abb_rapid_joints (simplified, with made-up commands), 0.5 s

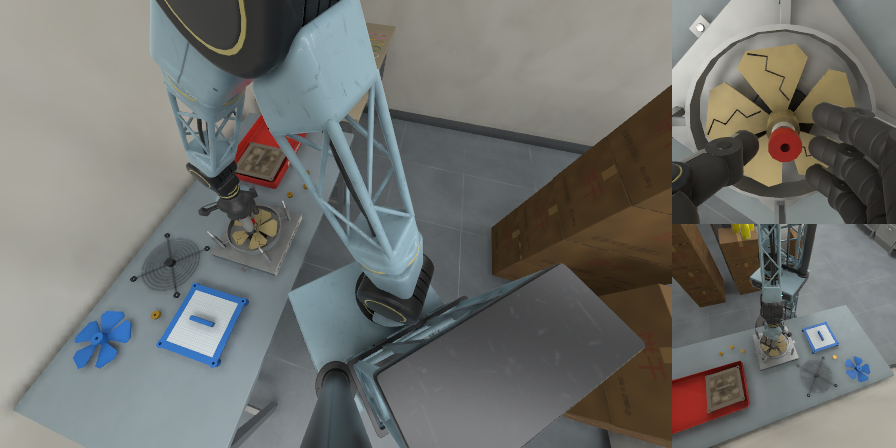R joints -37 20 -4 127 0 30 33, 487 276 126, 5 0 -100, 100 1 5, 42, tips 0 -34 175, 30 32 178, 0 32 178, -30 32 178. Torso joints 491. Camera 0 175 805, 44 -21 -87, -43 -90 0
MoveAbsJ [-37.3,19.8,-4.1,127.4,-0.3,30.3,33.0], v10, fine, tool0;
g_MoveTo 42.2;
Set_thumb [0.0,-33.8,175.5];
Set_index [30.3,31.7,177.8];
Set_middle [0.0,31.7,177.9];
Set_ring [-30.3,31.8,177.5];
Set_torso [490.8];

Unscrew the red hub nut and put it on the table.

MoveAbsJ [-37.4,19.8,-4.1,127.6,-0.3,30.1,33.1], v10, fine, tool0;
g_MoveTo 10.4;
Set_thumb [0.0,-21.6,173.5];
Set_index [30.3,22.4,177.4];
Set_middle [0.0,21.8,177.3];
Set_ring [-30.3,23.0,177.1];
